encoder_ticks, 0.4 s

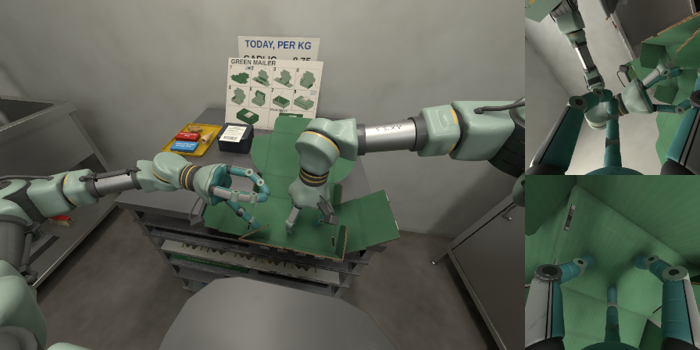R joints 107 17 -108 107 -103 87 152, 434 -25 868, 0 1 -100, 2 100 1, 62, tips 0 -39 147, 35 24 147, -32 18 147. L joints 70 61 -80 119 -20 49 71, 369 73 1008, -17 -99 3, 0 -3 -100, 72, tips 0 116 124, 7 -4 147, -7 -4 147. Torso joints 260. Base. Head 11 41. Camera 105 18 1303, 73 15 -66, 20 -98 0
3260,2238,824,3268,872,3035,3778,62,0,-39,147,35,24,147,-32,18,147,2842,2744,1136,3402,1820,2610,2861,72,0,116,124,7,-4,147,-7,-4,147,260,0,0,2048,2178,2519

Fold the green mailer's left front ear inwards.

3249,2235,814,3271,858,3027,3790,70,0,-43,148,37,25,149,-34,21,148,2842,2724,1126,3404,1804,2613,2865,68,0,116,123,7,-4,147,-7,-4,147,259,0,0,2048,2178,2519
